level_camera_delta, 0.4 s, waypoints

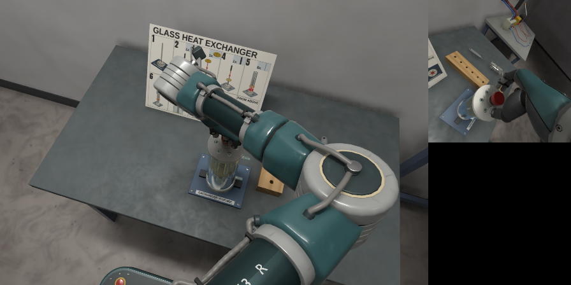R 60 601 328, 0 100 -1, 99 0 -12, 44, tips 15 17 124, 24 76 125, 7 77 126, -10 40 64, -21 39 58. Base. Camera 918, 4 89 46, 100 -4 0

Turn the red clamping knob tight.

R499499500501413501499t500500500i500500500m500500500r500500501l500500502 B500500500
